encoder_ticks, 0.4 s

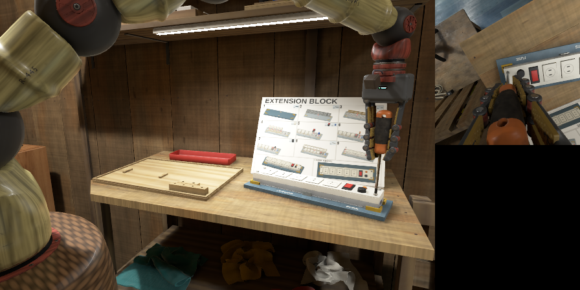R joints 29 45 12 49 0 73 -22, 714 -383 957, 0 0 -100, 13 99 0, 27. Torso joints 140. Base. Camera -48 -530 1130, 74 64 -21, 65 -76 -2
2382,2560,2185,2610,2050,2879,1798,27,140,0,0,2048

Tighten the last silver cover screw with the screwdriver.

2385,2553,2191,2619,2049,2868,2411,0,140,0,0,2048
